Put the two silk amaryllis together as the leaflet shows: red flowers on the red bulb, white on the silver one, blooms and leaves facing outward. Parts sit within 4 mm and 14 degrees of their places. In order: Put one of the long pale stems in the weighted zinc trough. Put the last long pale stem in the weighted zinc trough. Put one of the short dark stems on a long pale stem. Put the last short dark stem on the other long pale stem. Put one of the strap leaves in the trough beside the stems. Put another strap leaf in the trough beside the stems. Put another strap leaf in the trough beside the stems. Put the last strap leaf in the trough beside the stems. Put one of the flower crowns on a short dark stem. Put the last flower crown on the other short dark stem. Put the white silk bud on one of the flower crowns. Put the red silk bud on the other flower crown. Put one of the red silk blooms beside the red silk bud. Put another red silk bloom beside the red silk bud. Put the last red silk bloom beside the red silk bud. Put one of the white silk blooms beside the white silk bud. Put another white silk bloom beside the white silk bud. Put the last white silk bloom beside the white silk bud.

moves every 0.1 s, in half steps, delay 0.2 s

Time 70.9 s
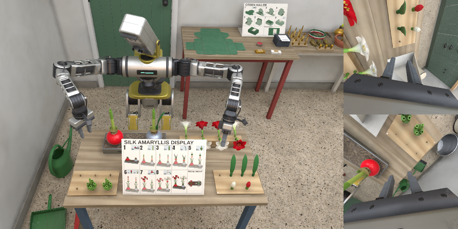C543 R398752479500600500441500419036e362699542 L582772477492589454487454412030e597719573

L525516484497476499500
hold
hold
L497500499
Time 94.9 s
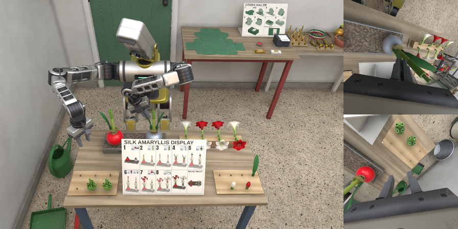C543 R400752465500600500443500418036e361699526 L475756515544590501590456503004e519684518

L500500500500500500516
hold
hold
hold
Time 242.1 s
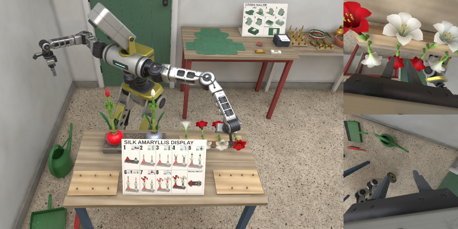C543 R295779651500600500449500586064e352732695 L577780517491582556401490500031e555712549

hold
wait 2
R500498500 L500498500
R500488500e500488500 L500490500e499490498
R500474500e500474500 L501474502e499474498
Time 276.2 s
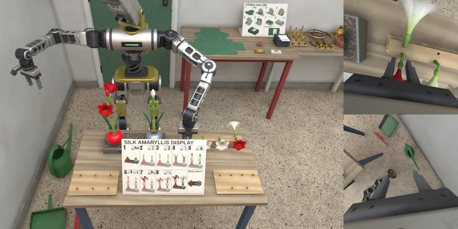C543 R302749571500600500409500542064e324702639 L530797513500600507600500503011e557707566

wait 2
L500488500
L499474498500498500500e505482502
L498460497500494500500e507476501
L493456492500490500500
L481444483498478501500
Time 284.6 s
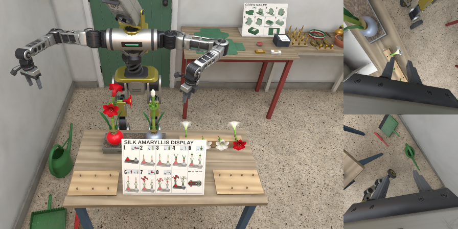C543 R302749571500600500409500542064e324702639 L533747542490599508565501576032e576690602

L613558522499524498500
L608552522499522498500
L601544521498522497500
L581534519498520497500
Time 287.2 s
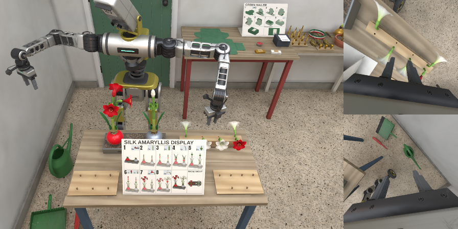C543 R296749570500600500416500554064e327702635 L561767512496600508592500539032e573690573

hold
L501500502
hold
hold
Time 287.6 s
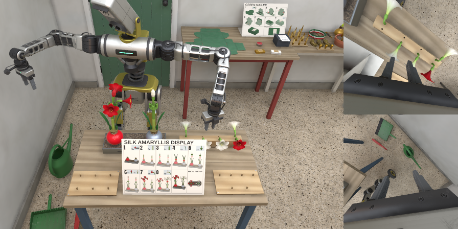C543 R295749571500600500417500555064e327702635 L559767509497600508593500538032e573690572

hold
L514504501500504500500
L531510503500510500500
L552518508500514500500
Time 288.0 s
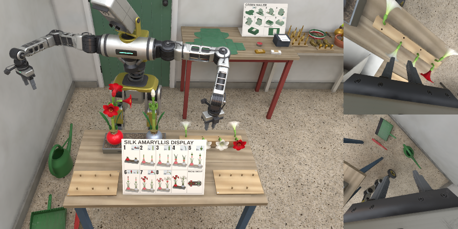C543 R295749571500600500417500555064e327702635 L560767509497600508593500538032e573690572

L571526508497516499500
L590532509497518499500
L602536510497520499500
L606538510497520499500
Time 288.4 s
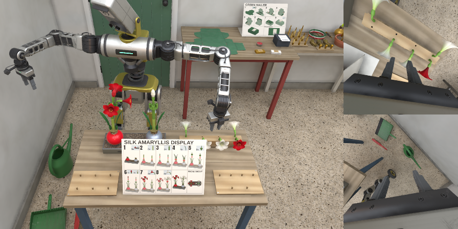C543 R295749571500600500417500555064e327702635 L572771510497600508596500528032e573689573

L604540511499520498500
L592538508499520498500
L577534507497518499500
L554530507497514499500
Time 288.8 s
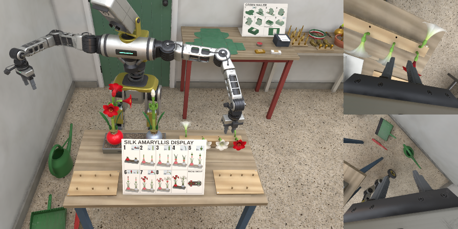C543 R295749571500600500417500555064e327702635 L596780513499600507599500512032e573692568

L534524504499512498500
L516514500
hold
hold
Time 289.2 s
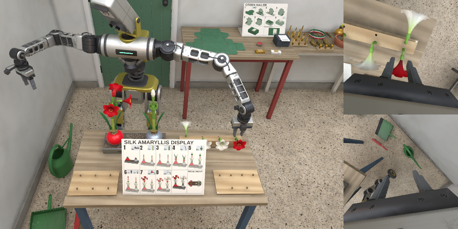C543 R295749571500600500417500555064e327702635 L605785514500600506600500503032e571695563

hold
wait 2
L499500503
hold
L501500502
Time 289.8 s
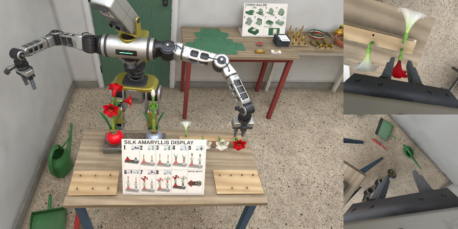C543 R295749571500600500417500555064e327702635 L605785514500600506600500503032e571695564

hold
hold
L500514500
L500526500
L499536503
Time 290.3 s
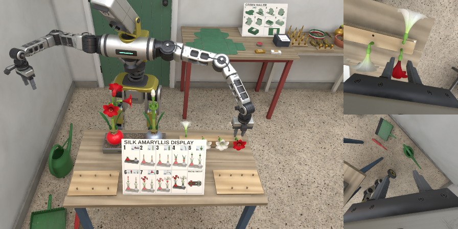C543 R295749571500600500417500555064e327702635 L605786514500600506600500503032e571695563

L499538503498500501500
L501534502
L501526502500500500500
L500518500
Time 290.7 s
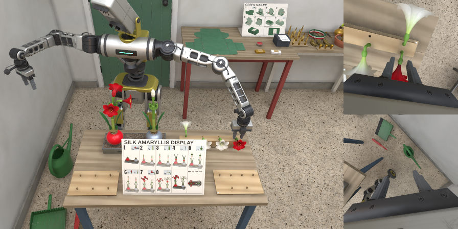C543 R295749571500600500417500555064e327702635 L605794515499600506600501503032e570699560

L500512500
L500506500
hold
hold
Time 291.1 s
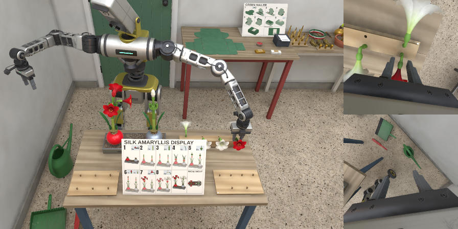C543 R295749571500600500417500555064e327702635 L605797515499600506600500503032e569701558

L500500500500500500468
hold
hold
hold
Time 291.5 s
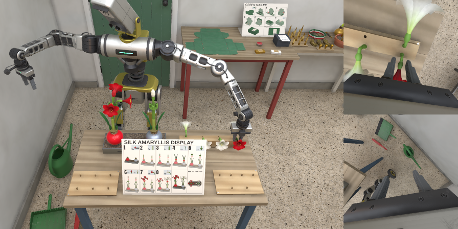C543 R295749571500600500417500555064e327702635 L605797515500600506600500503011e569701558

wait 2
L500486500
L499472498
L496458497
L489452497
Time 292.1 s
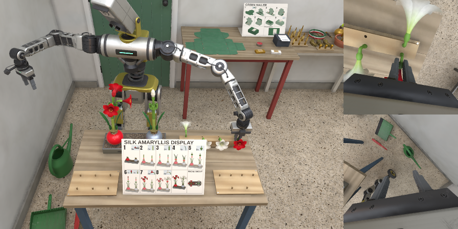C543 R295749571500600500417500555064e327702635 L605794515500600506600500503011e570699560

L470440496500502500500
L450426496498506501500
L430416493498514501500
L417412491498520501500
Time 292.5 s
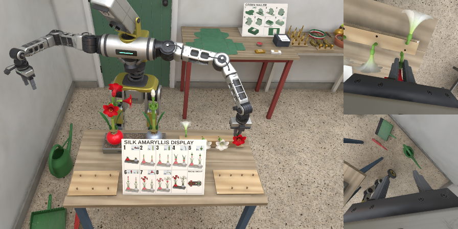C543 R295749571500600500417500555064e327702635 L599781514500600505600500501011e573692568

L409412489498522501500e506482544
L405414486497522502500e505492534
L403418486497522502500e502498520
L400420485498522501500
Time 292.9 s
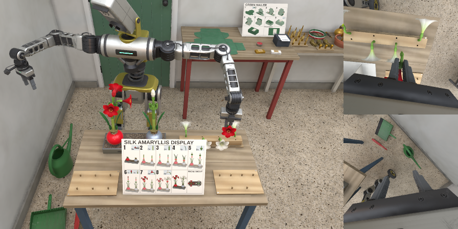C543 R295749571500600500417500555064e327702635 L580763511501600503599500486011e574687579

L400424485499522503500
L397426484497522504500
L394428483497522504500
L394428481498524501500
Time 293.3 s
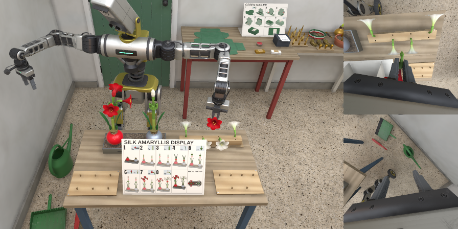C543 R295749571500600500417500555064e327702635 L556744508500600500595500468011e574687578

L394430481498524501500
L393432484497524504500
L391436485497524504500
L389438486497524502500e474494416
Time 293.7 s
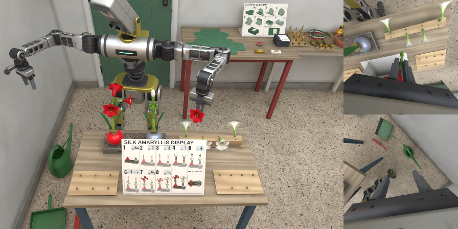C543 R295749571500600500417500555064e327702635 L534729504499600498588500452011e572688567

Re500496500 L388440484497524502500e466486411
L387440485497526504500e458482409
L386444488497526504500e448480407
L384446489497526504500e440478410
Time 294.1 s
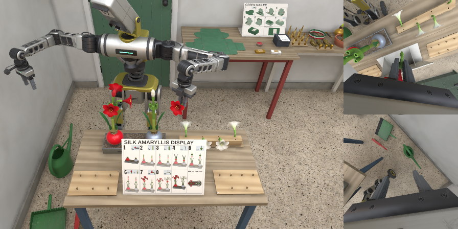C543 R295749571500600500417500555064e327702635 L510716501497600496578500437011e566686548

L383448492497528504500e434462418
L382450495497528504500e428448428
L381454495496528505500e423438440
L380458498496528505500e417446446
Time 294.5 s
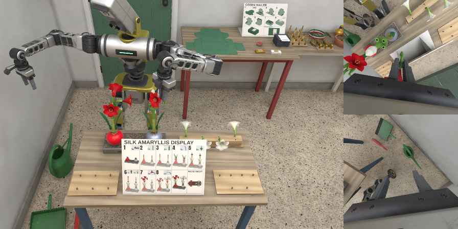C543 R295749571500600500417500555064e327702635 L485705499494600495563500423011e552678530

L377462502497528504500e409458448
L376466507498530505500
L376470512497532506500
L376478516497532506500
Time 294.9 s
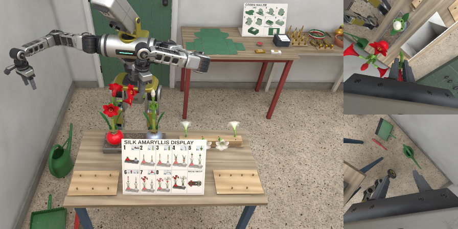C543 R295749571500600500417500555064e327702635 L458697500490599495545500411011e532668519

L376488523497534506500
L375498531497534506500e401486482
L380516539498534505500e406494488
L392532544498534505500
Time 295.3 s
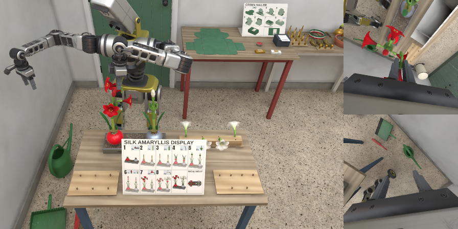C543 R295749571500600500417500555064e327702635 L435695504486599496525499403011e510665513

L418554541498528505500
L443566534498520505500
L471562523
L488546511501504502500
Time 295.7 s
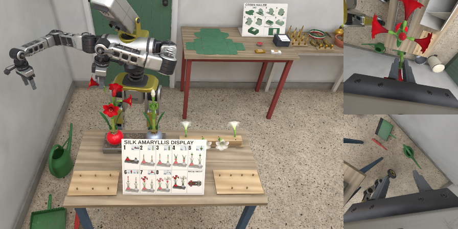C543 R295749571500600500417500555064e327702635 L416706513482598498503498400011e496669510

L497526504
hold
hold
hold
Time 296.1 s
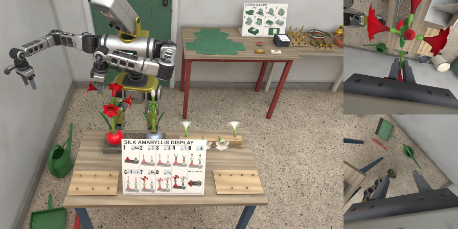C543 R295749571500600500417500555064e327702635 L415711514482598498503499400011e495672510

L513506499
L526514497497498499500
L533520498
L531524499
L522526499
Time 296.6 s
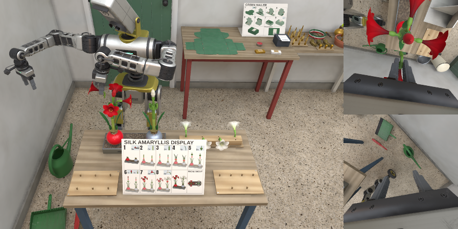C543 R295749571500600500417500555064e327702635 L419714514482598497503498400011e500673509

L513524499
L503522501499500498500e506504499
L497524499e502504499
L496524500
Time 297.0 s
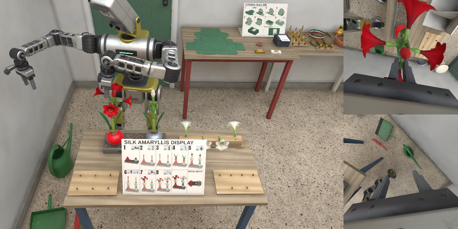C543 R295749571500600500417500555064e327702635 L423718514482598497503498400011e503676509

L496522500
L497516495505500502500
L498510488510502501500
L499506482514502501500
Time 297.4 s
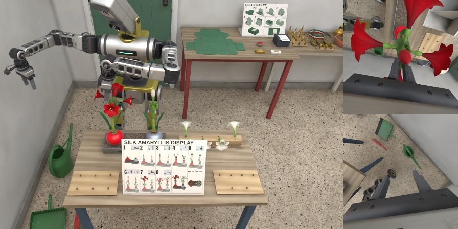C543 R295749571500600500417500555064e327702635 L422723513482598498503499400011e503678508

L501502481516502500500
L501500481516500500500
L498500485513500499500
L492502498504500495500
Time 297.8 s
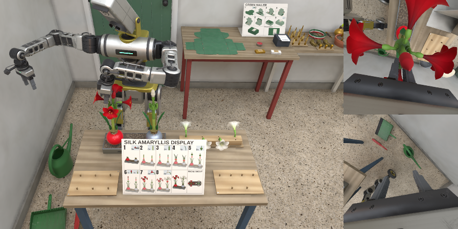C543 R295749571500600500417500555064e327702635 L422724510482598508502508400011e503681508

L489502509492500490500
L487502514486500487500
L486502512486500487500
L486502512489500488500
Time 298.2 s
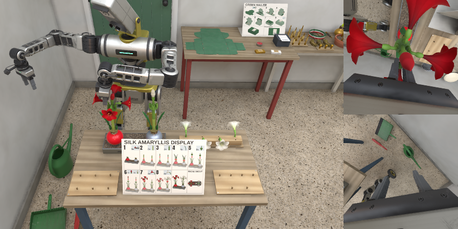C543 R295749571500600500417500555064e327702635 L420725510488599507503507400011e498680508

L486502512489500488500
L485504515488500486500
L485504515488500486500
L484504513488500486500
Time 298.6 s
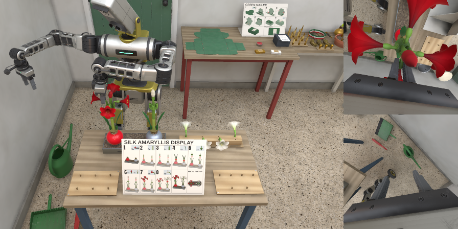C543 R295749571500600500417500555064e327702635 L417725513497600498503498400011e490676509

L486504512487500489500
L488502511490500490500
L491502509492500490500
L499500498500500496500
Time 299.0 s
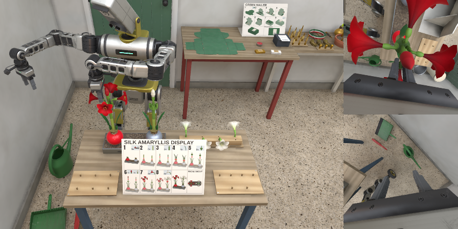C543 R295749571500600500417500555064e327702635 L414726515506599490503490401011e482673511

L510498490508500502500
L515498485515500506500
L512498489512500505500
L505498493
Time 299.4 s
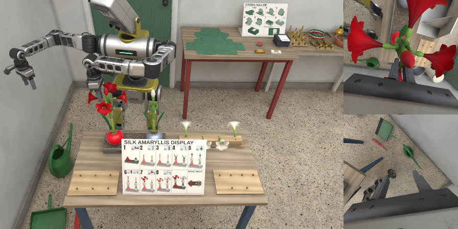C543 R295749571500600500417500555064e327702635 L415726514507600494503494400011e483674511

Le504496500
L500500500
hold
L500500500500500500526
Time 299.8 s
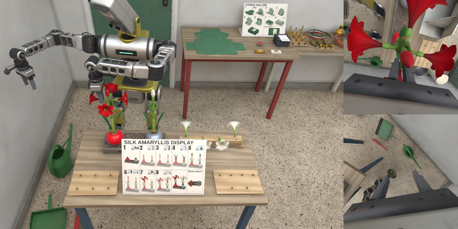C543 R295749571500600500417500555064e327702635 L416726513506600496503496400011e484674511

hold
hold
hold
L500498500
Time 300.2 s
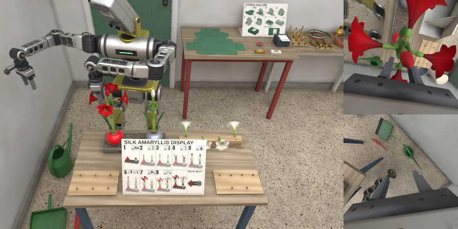C543 R295749571500600500417500555064e327702635 L416726513506600496503496400037e484674511

L498484501
L498468501
L498450501
L497440499
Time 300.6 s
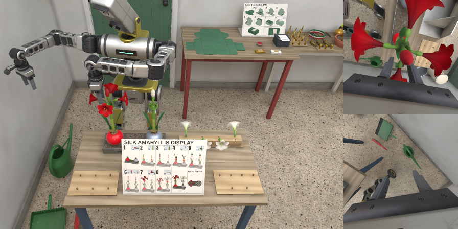C543 R295749571500600500417500555064e327702635 L416721514506600496503496400037e484673511

L497434499502504499500
L501434497501510502500e500462512
L520436491500524504500e529450511
L546442479498538505494e558460505
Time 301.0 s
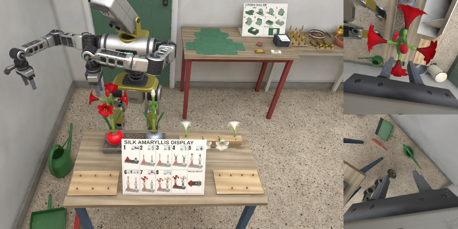C543 R295749571500600500417500555064e327702635 L416707513505600496497496400037e483666513

L572464465497554506500e581488494
L588488453497564506500
L599518447495566503500
L601544446495564498500
